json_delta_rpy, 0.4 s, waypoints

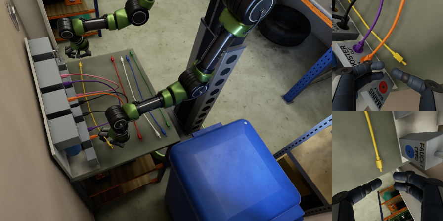R 555 -337 72, 20 -26 -94, 94 -23 27, 22, tips 0 -20 130, 12 19 131, -12 19 131. L 563 213 64, 39 -31 -87, -59 64 -49, 13, tips 0 15 129, 12 -14 131, -12 -14 131. Base. Camera 640 678 1084, -33 -42 -84, -89 43 14

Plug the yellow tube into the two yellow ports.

{"right": {"position": {"x": -0.2, "y": 0.0, "z": 0.0}, "thumb": {"thumb_x": 0.0, "thumb_y": -0.2, "thumb_z": 0.1}, "index": {"index_x": 0.0, "index_y": 0.1, "index_z": -0.1}, "middle": {"middle_x": 0.0, "middle_y": 0.1, "middle_z": -0.1}}, "left": {"position": {"x": -2.4, "y": 2.4, "z": 4.0}, "rotation": {"roll": 5.6, "pitch": 3.8, "yaw": 28.5}, "thumb": {"thumb_x": 0.0, "thumb_y": 0.4, "thumb_z": 0.9}, "index": {"index_x": 0.0, "index_y": -0.3, "index_z": 0.1}, "middle": {"middle_x": 0.0, "middle_y": 0.1, "middle_z": 0.3}}, "base": {"forward": 0.0, "left": -0.1, "turn_left": 0.0}}
